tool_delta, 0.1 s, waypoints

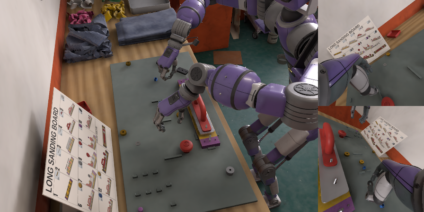R -13 843 1042, -4 100 -4, -66 -5 -75, 7, tips 18 31 107, 18 60 108, 6 44 64, -10 42 57. L -11 756 696, 0 100 0, 98 0 19, 45, tips 15 -17 125, 21 -77 125, 4 -77 125, -13 -77 122. Base. Camera 915, -5 70 72, 100 7 0

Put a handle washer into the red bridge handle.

R577505488500501499493t499502498i501495498m500500500r500499500 L500500500500500500501t500500500i500500500m500500500r500500500 B499500500
